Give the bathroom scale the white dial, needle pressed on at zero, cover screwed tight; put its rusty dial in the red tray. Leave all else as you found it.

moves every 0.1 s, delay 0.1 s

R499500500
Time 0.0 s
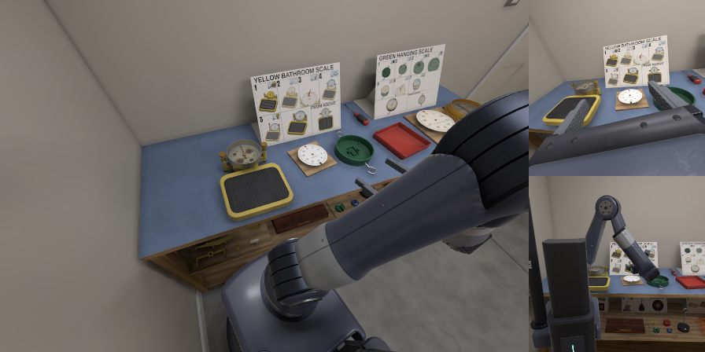C552 R578611341449511585585488552110e561535282

B496503500
B488511500
B482518500
B482517500
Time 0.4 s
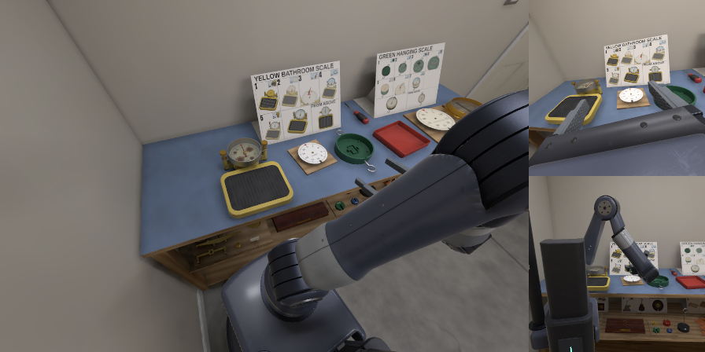C552 R578611341449511585585488552110e561535282

B490509500
hold
hold
hold
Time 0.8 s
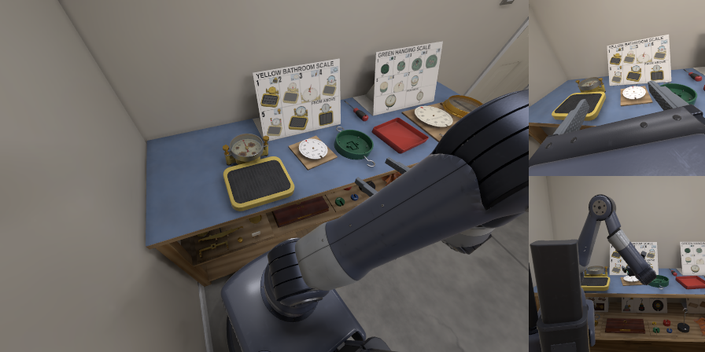C552 R578611341449511585585488552110e561535282

hold
hold
hold
R492505507494494503500
R483511516486488506500
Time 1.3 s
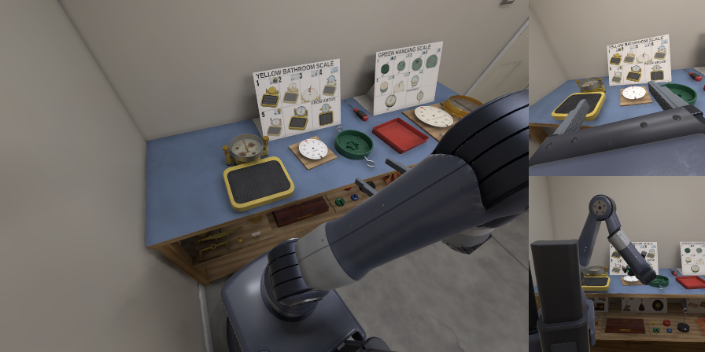C552 R577612342448511585584489553110e561535283

R474518524476482507500
R468522528468479507500
R466524530464480503500
R466524530463482499500
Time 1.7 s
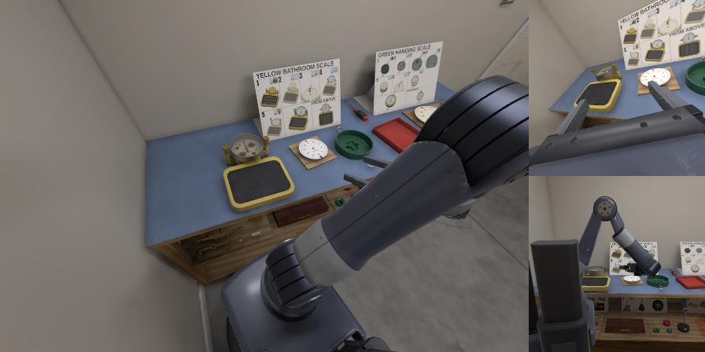C552 R565620353426534558566522572110e559537296

R467523530464485493500
R469521531465488488500
R470518532468492484500
R471515534472495480500
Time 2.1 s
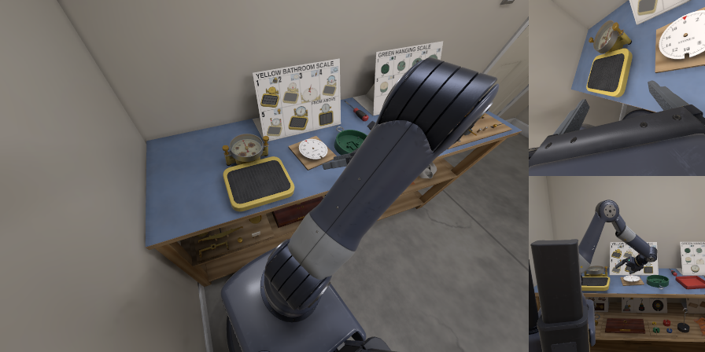C552 R553629364422560520556550566110e553538308

R471512535477497477500
R470508536482500476500
R469504536488502477500
R469501535493503478500
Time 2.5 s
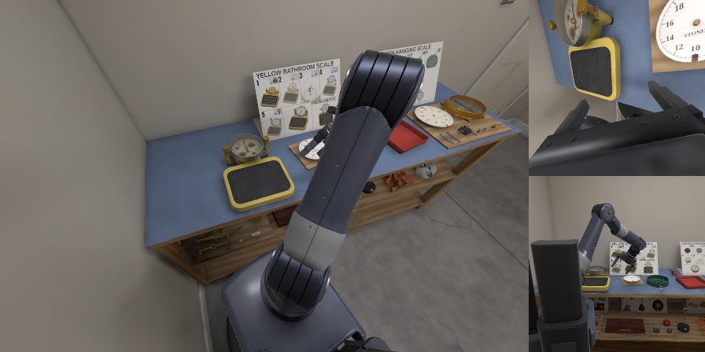C552 R538634381449585489572549548110e537541323

R466498535496504478500
R465496535499505479500
R463494533503506481500
R461492531505506483500
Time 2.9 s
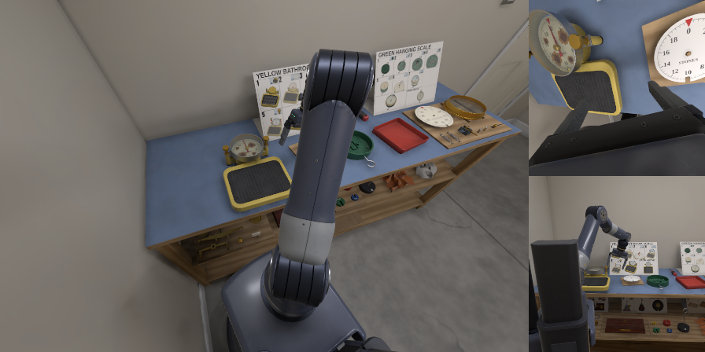C552 R523633397478597486587526541110e524543329

R461490528507506486500
R463490524508505489500
R470491518506504492500
R481494511504503495500
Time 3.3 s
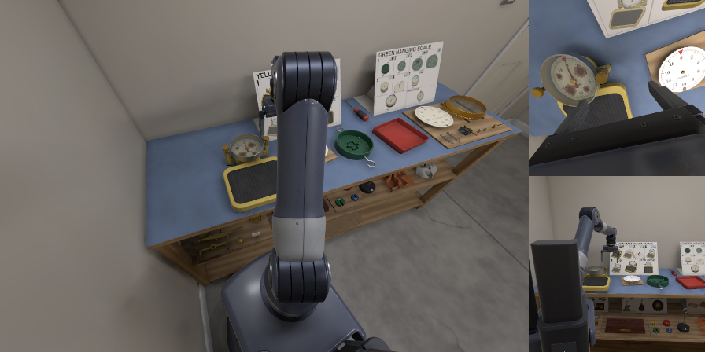C552 R506629408497600497594504535110e513544330

R491496505503501497500
hold
hold
R501500499
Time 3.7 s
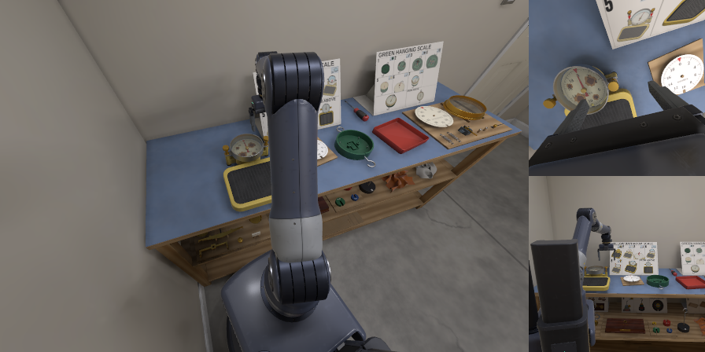C552 R502628410501600500594499533110e511544330

hold
hold
R501499499
R502499498
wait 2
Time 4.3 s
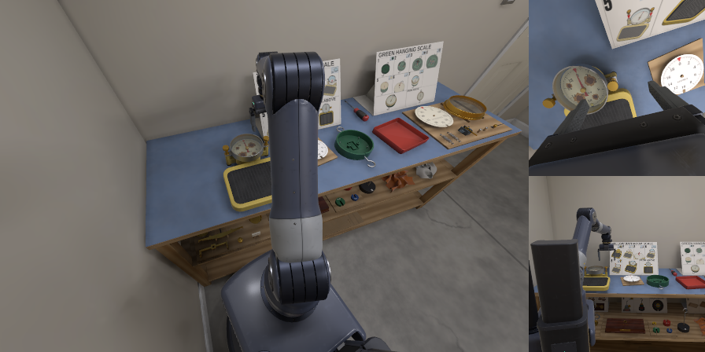C552 R502628410500600500594500534110e512544330

hold
R497510498500500500460
R495520497500499500460
R495525496500499500460
R496525497500499500460
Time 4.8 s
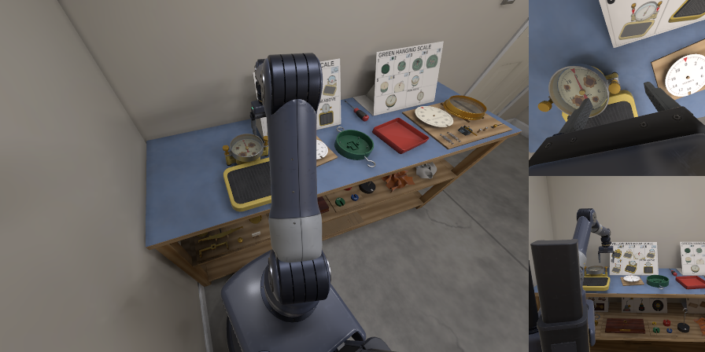C552 R501636409500600500594500534088e511545332

R497522498500499501460
R499517498500500501460
R501508499
hold
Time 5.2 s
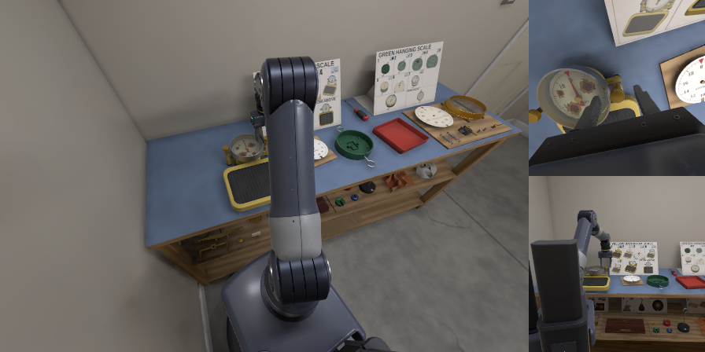C552 R500643409500600500594500535056e510547334

hold
R500499499500500500475
hold
hold
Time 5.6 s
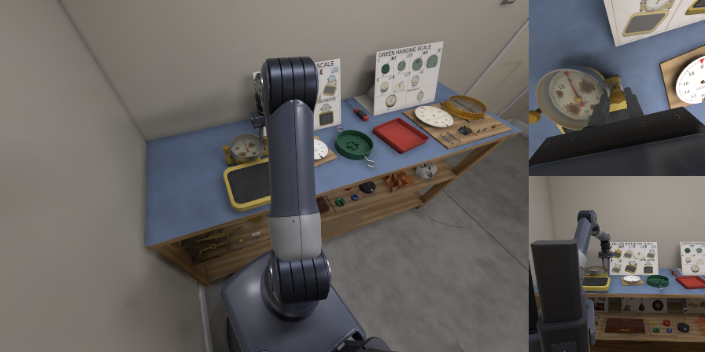C552 R500643409500600500594500535026e510547334

hold
hold
hold
R500500499500500500490
hold
R499500499
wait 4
R499500499500477500500
R499500499500453500500
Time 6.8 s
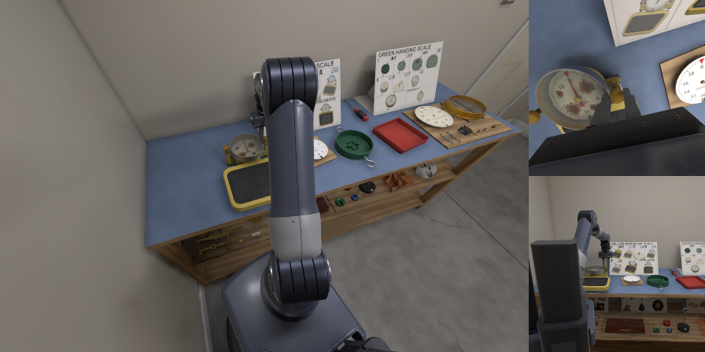C552 R500643409500600500593500538025e510547334

R499500499500444501500
R499500499499445501500
R499500499499445501500
R499500499499445501500
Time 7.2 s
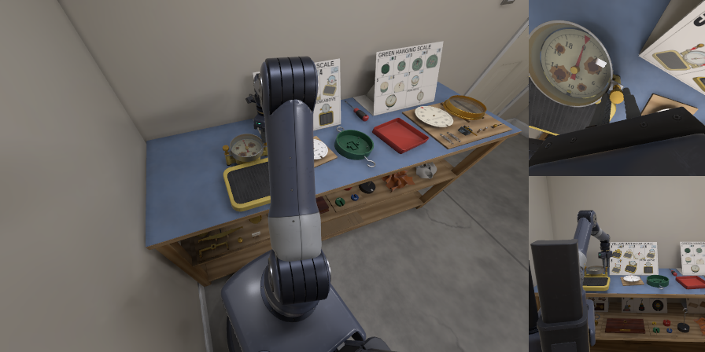C552 R500643409501600501525499597025e510547334

R499500499499445501500
R499500499498444501500
R499500499498444501500
R499500499498444501500
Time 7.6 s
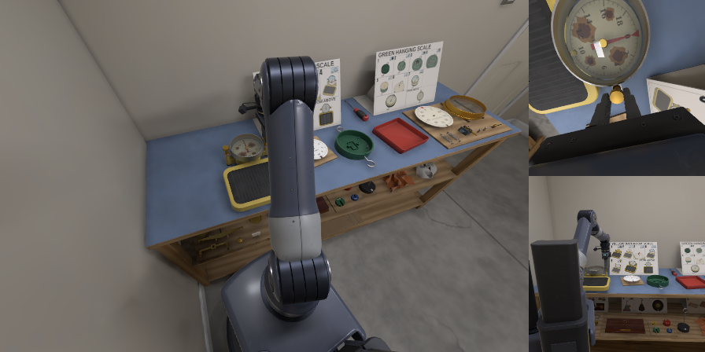C552 R500643409500600501446499584025e510547334

R499500499498444501500
R499500499499444500500
R499500499499444500500
R499500499499444500500
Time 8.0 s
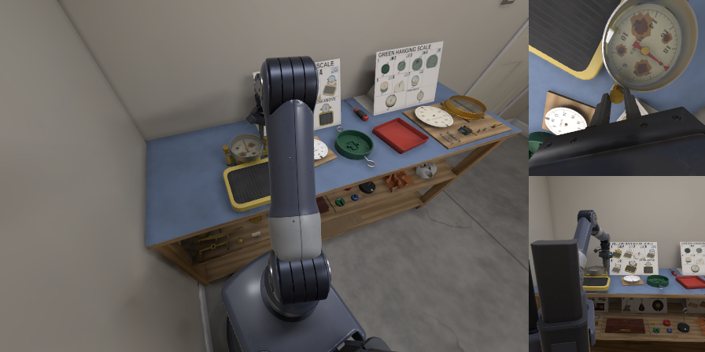C552 R500643409500600500401500517025e510547334

R499500500499444501500
R499500500499445501500
R499500500499444501500
R499499499499443501500
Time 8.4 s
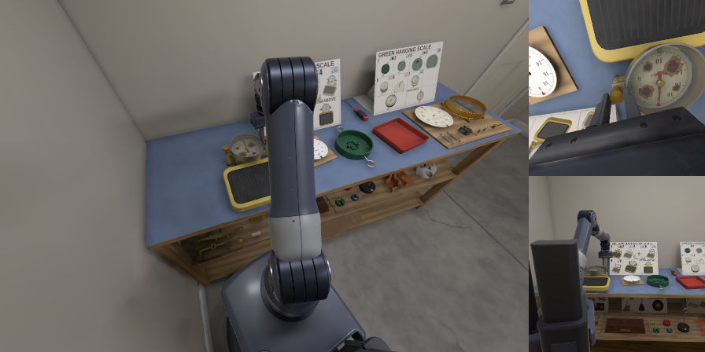C552 R500643409500600500416500446025e510547334

R499499499499445501500
R499499499499445501500
R499499499499444501500
R499499499498443501500
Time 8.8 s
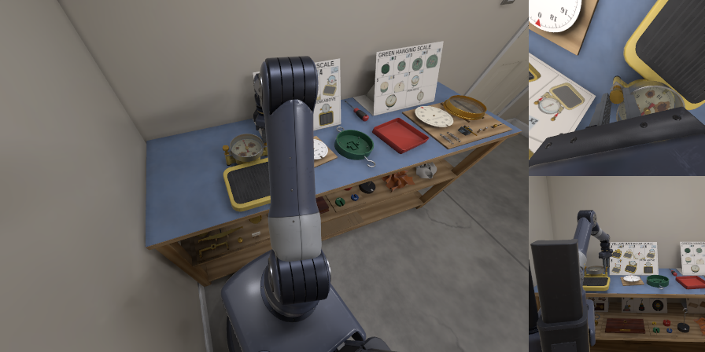C552 R500643409501600501493501400025e510547333

R499499499498445501500
R499499499498444501500
R499499499499445501500
R499499499499444501500
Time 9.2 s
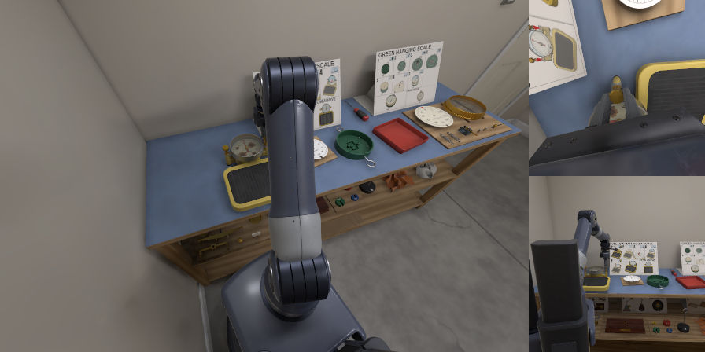C552 R500643409500600501569500428025e510547334

R499499499499445501500
R499499499499448501514
R499499499499468500508
R500499499499488500500
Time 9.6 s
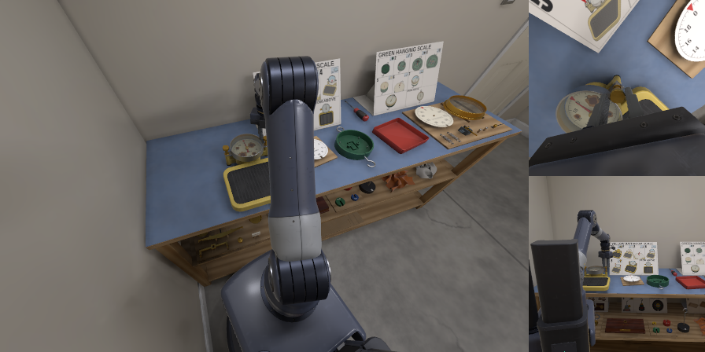C552 R500643409500600500599500488037e510547334

hold
R501500499500504500500
R500500499501523500500
R500499500501544500500
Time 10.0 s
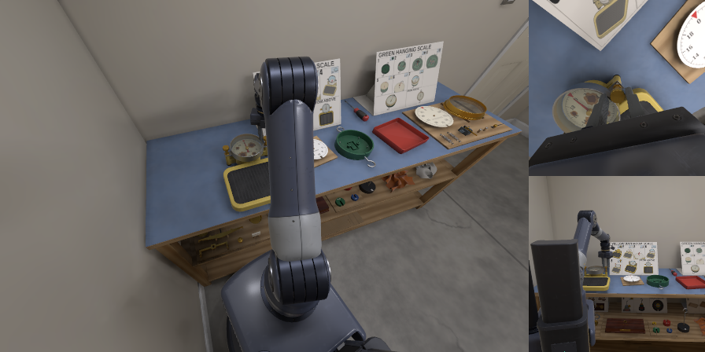C552 R500643409500600500597500476033e510547334

R501499500501553499500
R501499499500556499500
R500499499501556500500
R500499499501555500500
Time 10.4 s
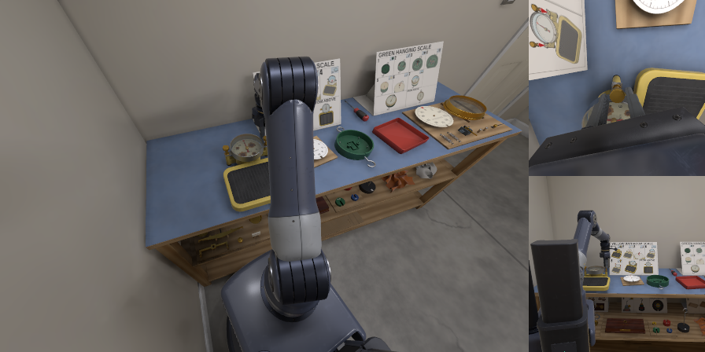C552 R500643409500600500557500418033e510547334

R500499499500555499500
R500500499500555499500
R500500499501555500500
R501499499501556500500
